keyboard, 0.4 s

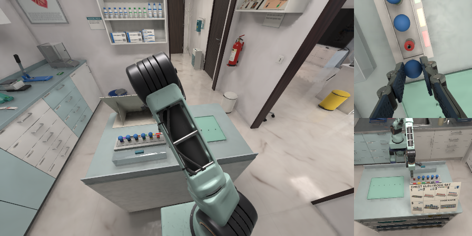R -112 583 537, 1 100 0, -16 1 99, 29. Base. Camera 1572, 0 68 73, 100 0 0

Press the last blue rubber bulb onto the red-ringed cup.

> a19 f5 s4 x10
